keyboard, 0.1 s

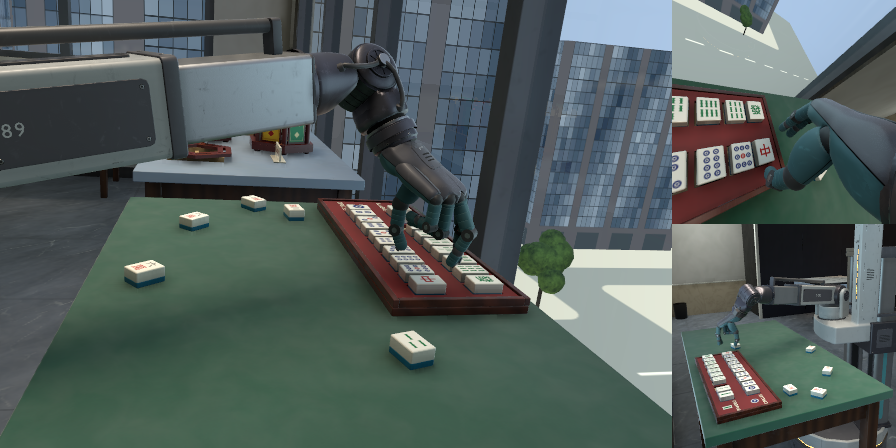R 139 227 699, 0 100 1, 86 1 -51, 58, tips 15 11 122, 24 84 123, 6 84 123, -9 32 79, -18 32 71. Base. Camera 306, 2 28 96, 100 -9 0

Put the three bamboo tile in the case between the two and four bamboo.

> a5 r1 s23 e4
